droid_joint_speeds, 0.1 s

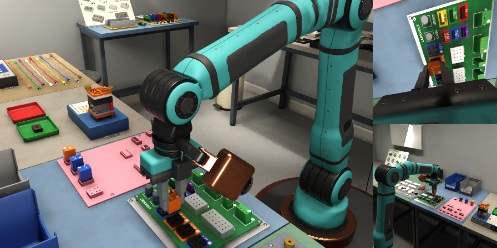R joints -20 7 100 -1 74 -85, 676 223 64, 0 -1 -100, -97 -26 0, 27. Camera 837 751 512, -30 -84 -45, -94 34 0

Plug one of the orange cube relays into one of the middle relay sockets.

[-0.01, 0.01, 0.02, 0.00, -0.03, 0.01, 1.00]
